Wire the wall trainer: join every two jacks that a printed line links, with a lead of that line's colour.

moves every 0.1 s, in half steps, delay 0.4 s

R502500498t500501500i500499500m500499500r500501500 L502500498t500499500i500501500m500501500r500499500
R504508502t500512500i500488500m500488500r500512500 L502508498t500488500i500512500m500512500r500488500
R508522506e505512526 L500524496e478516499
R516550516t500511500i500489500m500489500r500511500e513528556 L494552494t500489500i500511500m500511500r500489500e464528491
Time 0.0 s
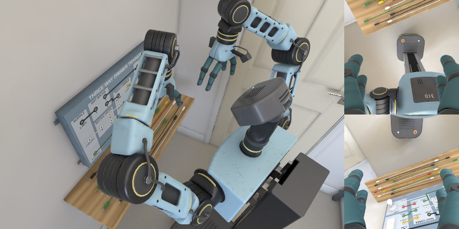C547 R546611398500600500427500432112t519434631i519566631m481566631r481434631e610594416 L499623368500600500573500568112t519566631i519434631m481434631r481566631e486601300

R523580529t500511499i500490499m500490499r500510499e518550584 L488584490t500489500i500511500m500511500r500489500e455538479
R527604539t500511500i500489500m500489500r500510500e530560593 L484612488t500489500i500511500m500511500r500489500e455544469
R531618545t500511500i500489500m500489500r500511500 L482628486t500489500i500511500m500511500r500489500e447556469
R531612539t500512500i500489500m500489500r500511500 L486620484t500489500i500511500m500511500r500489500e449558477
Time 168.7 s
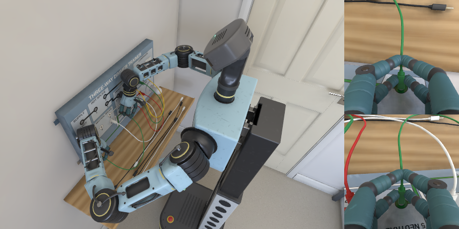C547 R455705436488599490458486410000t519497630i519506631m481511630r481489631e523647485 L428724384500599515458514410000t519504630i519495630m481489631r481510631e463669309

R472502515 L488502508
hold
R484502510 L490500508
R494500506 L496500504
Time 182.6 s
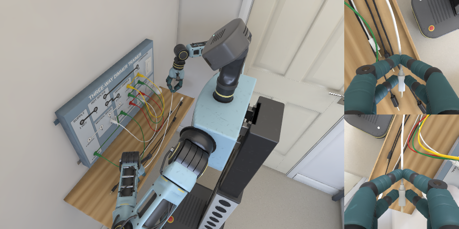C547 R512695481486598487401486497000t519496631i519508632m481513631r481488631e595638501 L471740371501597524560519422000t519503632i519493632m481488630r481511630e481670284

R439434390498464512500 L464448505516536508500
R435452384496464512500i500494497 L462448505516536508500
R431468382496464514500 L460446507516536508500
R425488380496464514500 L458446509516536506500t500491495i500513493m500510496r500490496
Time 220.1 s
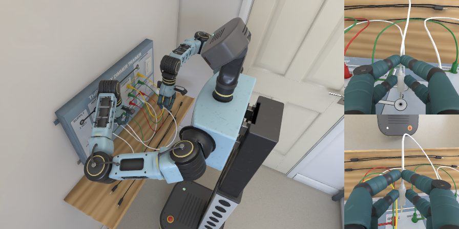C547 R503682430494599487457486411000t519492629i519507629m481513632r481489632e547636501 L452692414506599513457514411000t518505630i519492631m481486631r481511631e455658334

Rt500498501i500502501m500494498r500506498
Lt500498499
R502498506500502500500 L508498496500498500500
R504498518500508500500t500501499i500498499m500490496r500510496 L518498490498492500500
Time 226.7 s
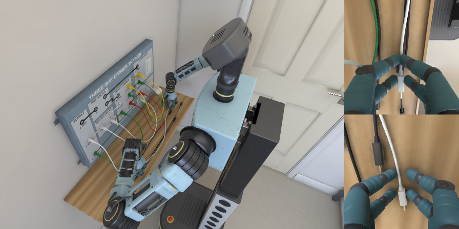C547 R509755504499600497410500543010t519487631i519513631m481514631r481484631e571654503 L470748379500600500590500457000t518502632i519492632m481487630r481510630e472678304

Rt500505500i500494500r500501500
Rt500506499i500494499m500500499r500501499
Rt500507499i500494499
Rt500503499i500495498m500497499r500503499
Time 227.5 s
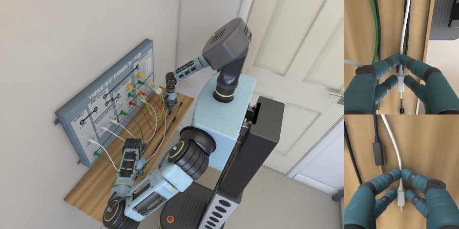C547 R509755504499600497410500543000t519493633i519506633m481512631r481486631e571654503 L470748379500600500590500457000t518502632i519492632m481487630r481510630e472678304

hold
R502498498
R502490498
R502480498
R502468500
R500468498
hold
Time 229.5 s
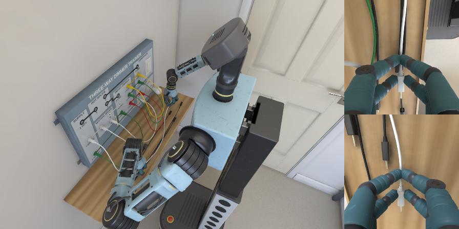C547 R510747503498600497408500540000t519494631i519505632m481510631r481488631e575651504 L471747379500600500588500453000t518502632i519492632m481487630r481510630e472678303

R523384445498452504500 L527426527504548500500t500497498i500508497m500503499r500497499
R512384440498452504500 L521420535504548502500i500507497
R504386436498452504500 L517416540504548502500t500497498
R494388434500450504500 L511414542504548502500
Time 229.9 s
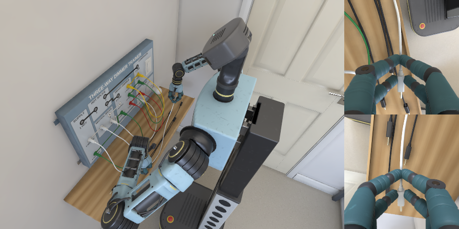C547 R518731497496600497402497518000t519494631i519505632m481510631r481488631e587644503 L478740379499600503575502434000t518502631i519492632m481487630r481510630e472676301

R486392430500450504500 L505412546504548500500
R478398425500450504500 L497412546504548500500t500497498i500506497
R472406421498452502500 L491414548504548500500
R466414415498452502500 L483416548506548502500
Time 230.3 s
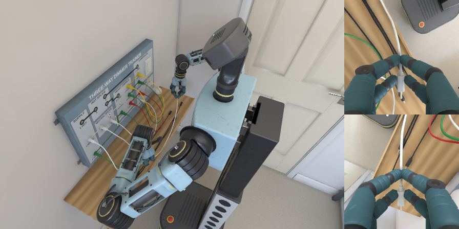C547 R519712487494600495401494490000t519494631i519505632m481510631r481488631e596639501 L482727385499600505554505416000t518504632i519492632m481486631r481511631e468674306

R462424411498452504500 L475420547506548502500
R462434405498452504500 L465424545506548502500t500497498
R463444401498452506500e404486514 L457430545504548500500i500505497e481478530
R465456395498452504500e396482507 L445438545504548500500e477460537
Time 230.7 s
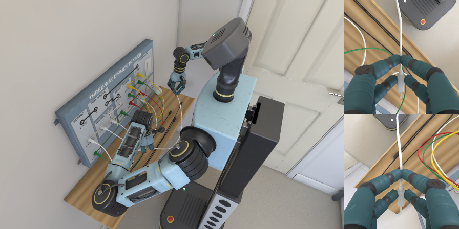C547 R515694474494600493409492460000t519494631i519505632m481510631r481488631e590638503 L481711394501600508525507404000t518504631i519492632m481486631r481511631e462670317

R467468393500450506500 L435444544504548502500e479460537
R473482389500450504500 L423454544506548502500t500498499e479458531
R479490389498452506500 L417462544506546502500e487470536
R485496394498456504500 L419476540506544502500e491476534
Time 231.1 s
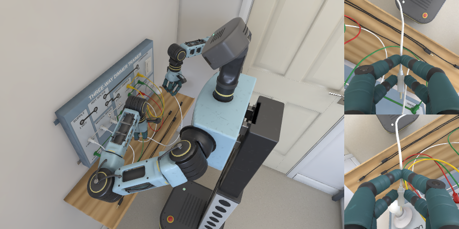C547 R508684458493599491423489437000t519494631i519505632m481510631r481488631e575637506 L474699402503599510498510401000t518504631i519492631m481486631r481511631e458665324

R492500406498460504500 L425486536506538502500e493480530
R498502426498470504500 L443496527504530502500i500504498
R501502450498480502500 L462500517504520502500
R501500472498490502500 L482502508
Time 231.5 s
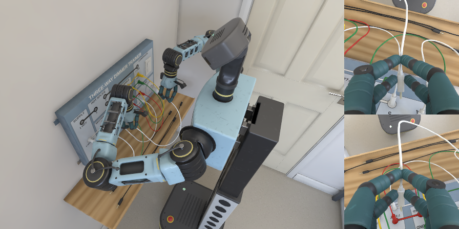C547 R504682442494599490441488420000t519494631i519505632m481510631r481488631e561635505 L462692409506599511474512404000t518505631i519492631m481486631r481511631e456659328

L492500502502504502500
hold
L502500500500500502500
hold
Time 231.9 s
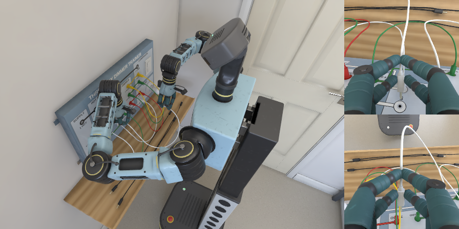C547 R504682431494599488456487411000t519494631i519505632m481510631r481488631e548635501 L452692413507599512458514410000t518505631i519492631m481486631r481511631e455657333

hold
L502498498
hold
hold
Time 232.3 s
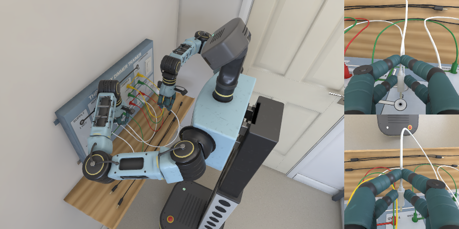C547 R503682430494599488457486411000t519494631i519505632m481510631r481488631e547635501 L452692414506599512457514411000t518505631i519492631m481486631r481511631e455657333

L492496502500502498500
L484494504i500504498
L482494506498502498500t500499498
L484496506t500499498
L490500506t500499499
L492502504
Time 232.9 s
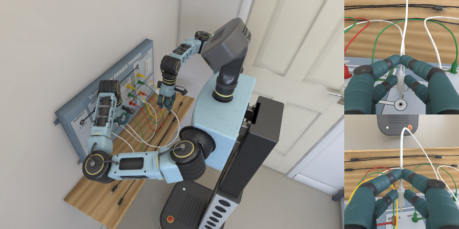C547 R503682430494599488457486411000t519494631i519505632m481510631r481488631e547635501 L452692414506599512457514411000t518505631i519492631m481486631r481511631e455656333

L494500502502500504500t500498500
L496496500506500508500
L496492500508498512500
L498492500508498512500
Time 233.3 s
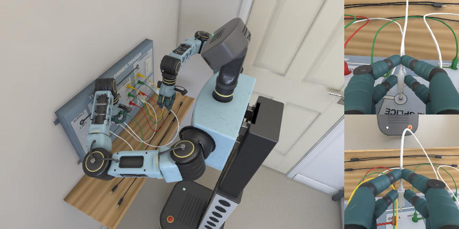C547 R503682430494599488456486411000t519494631i519505632m481510631r481488631e547635501 L448691415508599511456514411000t518505630i519492630m481486631r481511631e455655335

L498492498
L500496498502500506500
Lt500493497i500511495m500511496r500489495
Lt500487494i500518491m500518492r500482491
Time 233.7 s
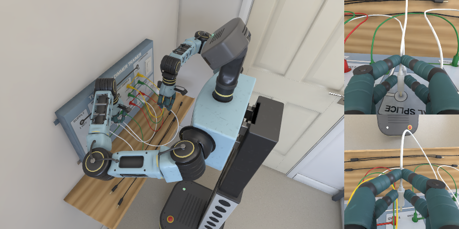C547 R503682430494599488457486411000t519494631i519505632m481510631r481488631e547635501 L447691416504599513456514411000t518505630i519492630m481486631r481511631e455655335

L500498500t500486494i500520490m500519492r500481491
Li500520490m500518491
Lt500486494i500521490
hold
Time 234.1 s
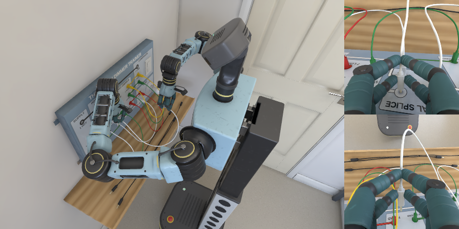C547 R503682430494599488456486411000t519494631i519505632m481510631r481488631e547635501 L447690416500599515456514411000t518505630i519492630m481487631r481511631e454655334

Li500522489
Lt500486493
hold
Lt500485493
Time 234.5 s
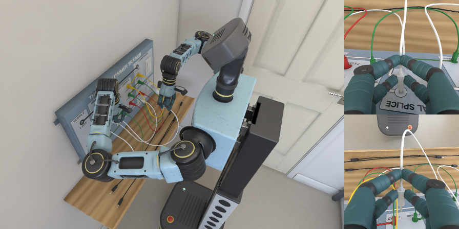C547 R504682430494599488456486411000t519494631i519505632m481510631r481488631e547635501 L447690416500599515456514411000t518503630i519492631m481487631r481510630e454655334

Li500523489
hold
hold
Li500523488
L498500500t500480488i500530481m500525486r500475485
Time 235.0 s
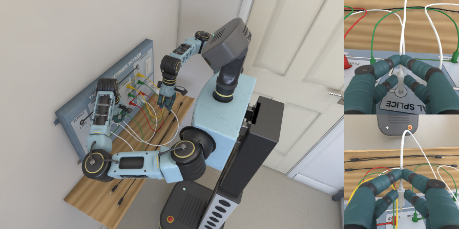C547 R503682430494599488456486411000t519494631i519505632m481510631r481488631e547635501 L447690416500599515456514411000t518503631i519492631m481488630r481510630e454655334

L492500504t500472481i500541468m500536475r500464474
L486500506t500471479i500542466m500537473r500463472
L484500508m500537473r500463472
L484500508
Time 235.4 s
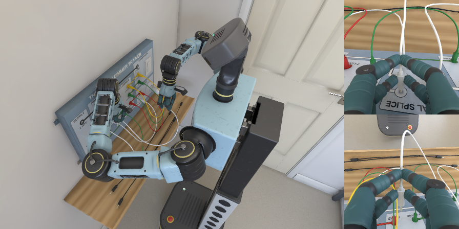C547 R503682430494599488456486411000t519494631i519505632m481510631r481488631e547635501 L447690416500599515456514411000t518503631i519493632m481488630r481510630e454655334

L484498508
L480498507
L478500509
L478500509
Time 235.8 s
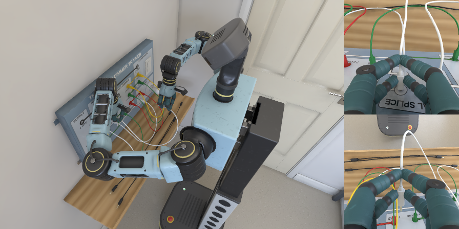C547 R504682430494599488456486411000t519494631i519505632m481510631r481488631e547635501 L445690417500599515456514411000t519502631i519493632m481488630r481509630e454655335

hold
L486500506
L494500502
L500500498
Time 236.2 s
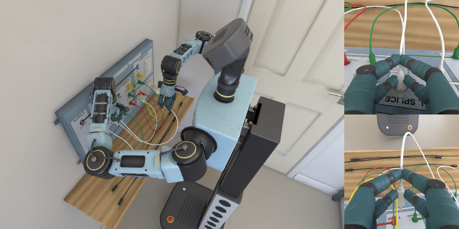C547 R504682430494599488457486411000t519494631i519505632m481510631r481488631e547636501 L444690417500599515455513411000t519502631i519493632m481488630r481509630e455655336

L504500496
L506500496
L506500496
hold
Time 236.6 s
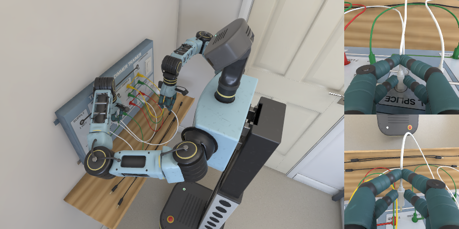C547 R504682430494599488457486411000t519494631i519505632m481510631r481488631e547636501 L444690417500599515455513411000t519502631i519493632m481488630r481509630e455655336

hold
hold
hold
hold
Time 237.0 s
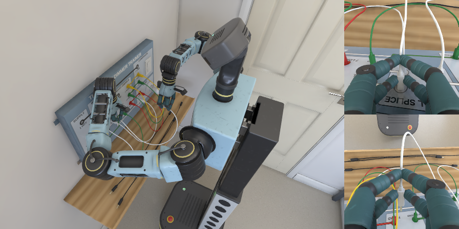C547 R503682430494599487456486411000t519494631i519505632m481510631r481488631e547635501 L444690417500599515456514411000t518502631i519493632m481488630r481509630e454655335

Lt500478485i500535474m500531480r500469479
Lt500496495i500514490m500514493r500487493
Lt500512500i500493498m500498500r500505500
Lt500515501i500488500m500494501r500509501
Lt500514501i500486501m500494501r500509501
Lt500507500i500491501m500495501
Lt500502500i500497500m500498500r500502500
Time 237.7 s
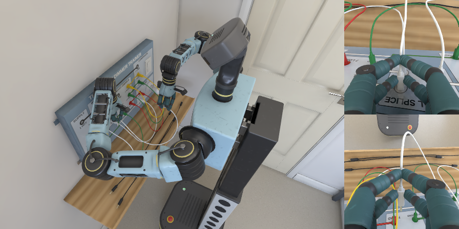C547 R503682430494599488456486411000t519494631i519505632m481510631r481488631e547635501 L444690417500599515456514411000t518504630i519493631m481487630r481510630e454655335

R502500498
Li500501500
hold
L502496498
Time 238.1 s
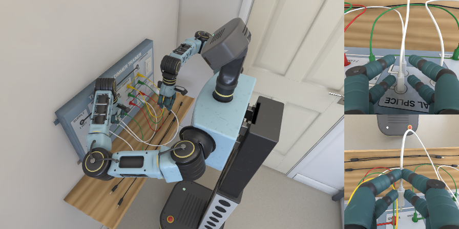C547 R504682430494599488457486411000t519494631i519505632m481510631r481488631e547635501 L445690417500599515456514411021t518518631i519482631m481482631r481518631e454655335

L502494498
L504480494
L508464490
R488500494 L510460482
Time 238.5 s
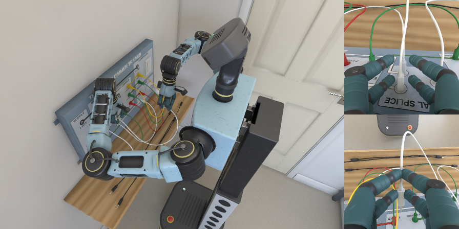C547 R504682430494599488456486411000t519494631i519505632m481510631r481488631e547635501 L445690417500599515456514411021t518519631i519482631m481482631r481519631e455655335

R472504489 L511468474
R446508481 L511476464
R425512474 L511478452
R411514468 L513478444
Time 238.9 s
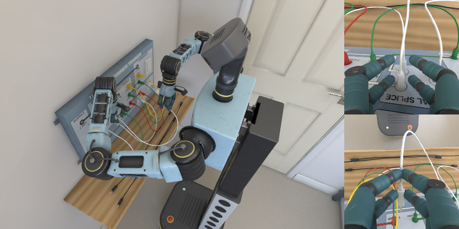C547 R504682430494599488456486411000t519494631i519505632m481510631r481488631e547635501 L445688416500599515456514411020t518519631i519482631m481482631r481519631e454654335

R405514468 L514478440
R403516470 L518480440
R403516474 L517482442e503486448
R402518486 L519484446e503476444
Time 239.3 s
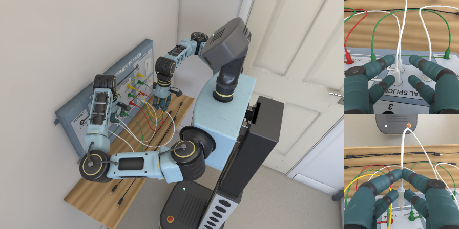C547 R496683428494599487457486411000t519494631i519505632m481510631r481488631e540636498 L447683412499599516456514411020t518519631i519482631m481482631r481519631e454653331

R404520500 L521486451e503472448
R415522526 L523488455
R431520548 L527492463
R453514557e502502502 L523494473
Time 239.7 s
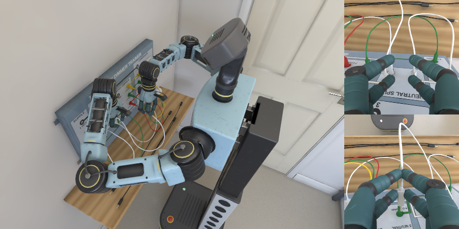C547 R478686422495599488456487411000t519494631i519505632m481510631r481488631e526638488 L449679401499599516456514411020t518519631i519482631m481482631r481519631e454651319

R473508551 L518496482
R489502534
hold
hold
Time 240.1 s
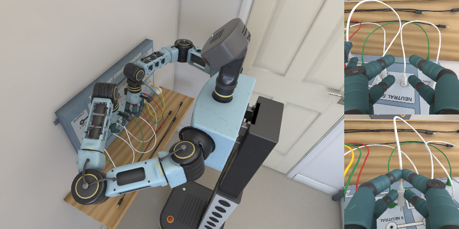C547 R464690426495599487457487411000t519494631i519505632m481510631r481488631e523640486 L452678393499599516456514411020t518519631i519482631m481482631r481519631e455649312

hold
hold
hold
hold
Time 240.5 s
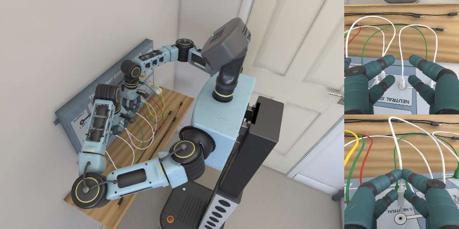C547 R461691432494599487456486411000t519494631i519505632m481510631r481488631e524639487 L454677392500599515456514411020t518519631i519482631m481482631r481519631e456648311

hold
hold
R500498500500498500500
R496494506498498498500
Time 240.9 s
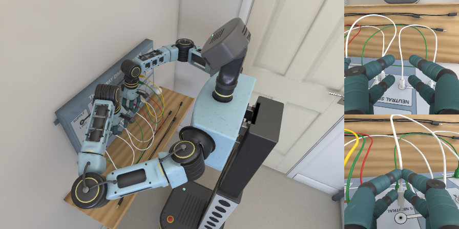C547 R461691432494599488456486411000t519494631i519505632m481510631r481488631e524639487 L454677392500599515456514411020t518519631i519482631m481482631r481519631e456648311

R490488510498496498500
R488490512498498498500
R488494510
R492500506
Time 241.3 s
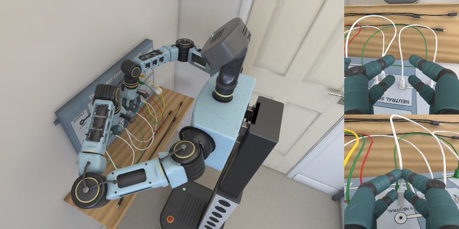C547 R461691432494599488457486411000t519494631i519505632m481510631r481488631e524639487 L454677392500599515456514411020t518519631i519482631m481482631r481519631e456648311

R494502504
R494502504502500504500
R496500504504502508500
R496498502506502512500
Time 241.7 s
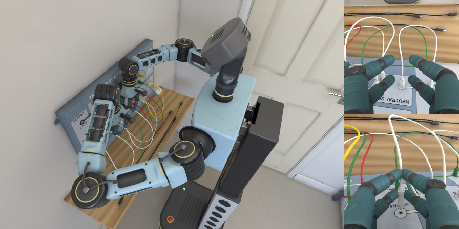C547 R459690434495599486458486410000t519494631i519505632m481510631r481488631e523639486 L454677392500599515456514411020t518519631i519482631m481482631r481519631e456648311

R498498502508502514500
hold
hold
hold
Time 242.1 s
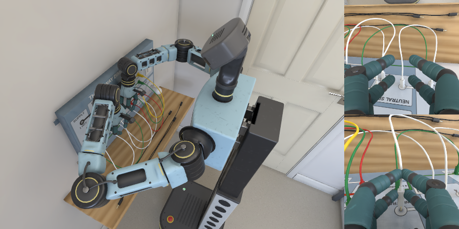C547 R457690434493599488458486410000t519494631i519505632m481510631r481488631e524639486 L454677392500599515456514411020t518519631i519482631m481482631r481519631e456648311

hold
hold
hold
hold
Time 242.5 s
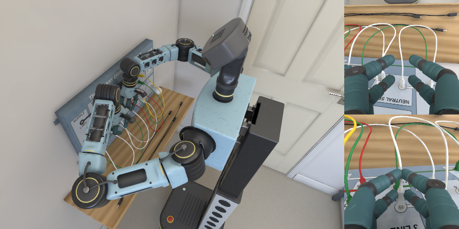C547 R457690434488599490458486410000t519495631i519505632m481510631r481487631e524639486 L454677392500599515456514411020t518519631i519482631m481482631r481519631e456648311

hold
hold
hold
hold
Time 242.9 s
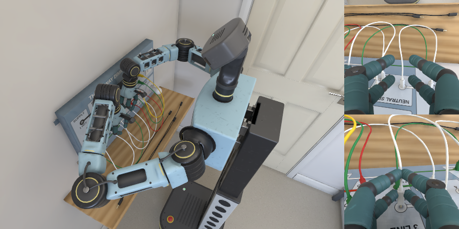C547 R457690434488599491458486410000t519495631i519505632m481510631r481487631e524639486 L454677392500599515456514411020t518519631i519482631m481482631r481519631e456648311

R494500504t500517491i500474484m500477488r500524488
R488500508t500525484i500463472m500466476r500536477
R484500510t500528481i500459466m500462471r500540472
R484500510m500461471r500540471
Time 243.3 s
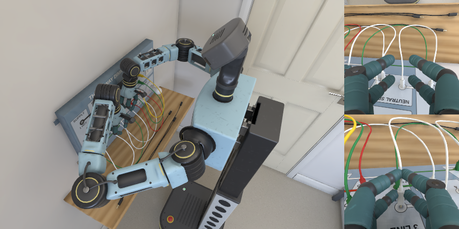C547 R457690434488599490458486410000t519495631i519505632m481510631r481487631e524639486 L454677392500599515456514411020t518519631i519482631m481482631r481519631e456648311

R486500508i500459465
R482500510
R478500511
R478500511
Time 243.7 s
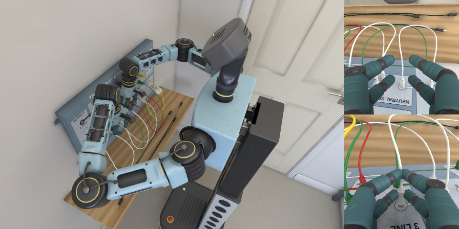C547 R455690435488599490458486410000t519495631i519505632m481510631r481488631e523639486 L454677392500599515456514411020t518519631i519482631m481482631r481519631e456648311

hold
hold
R490500506
R498500502
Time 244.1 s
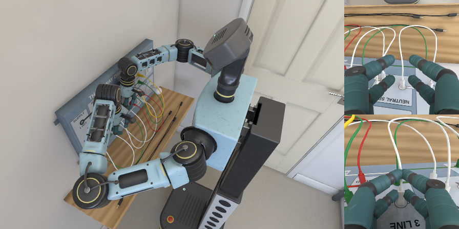C547 R454690436489599490458486410000t519496631i519505632m481509631r481488631e522639485 L455677391500599515456514411020t518519631i519482631m481482631r481519631e456649311

R504500498
R506500498
R506500498
hold
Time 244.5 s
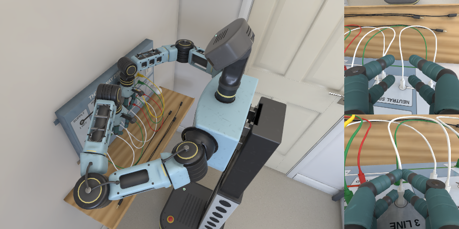C547 R454690436488599490458486410000t519496631i519505632m481509631r481488631e522639485 L455677391499599515456514411020t518519631i519482631m481482631r481519631e456649311

hold
L504498498
hold
hold
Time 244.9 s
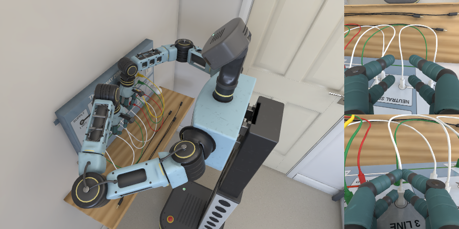C547 R454690436488599490458486410000t519496631i519505632m481510631r481488631e523639486 L454677392500599515456514411020t518519631i519482631m481482631r481519631e456649311

hold
Rt500524484i500463470m500465474r500536475
Rt500510493i500480486m500480488r500522488
Rt500493499i500504497m500500498r500502498
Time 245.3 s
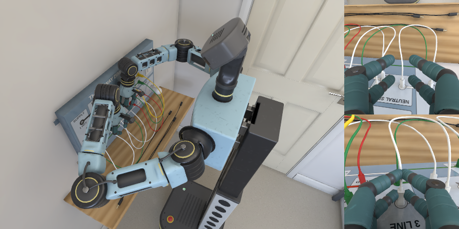C547 R454690436488599491458486410000t519496631i519505632m481510631r481488631e523639486 L454677392500599515456514411020t518519631i519482631m481482631r481519631e456648311

Rt500487500i500513499m500508500r500494500
Rt500488501m500509500r500493500
R504498498m500508501r500494500
Rm500504501r500497501
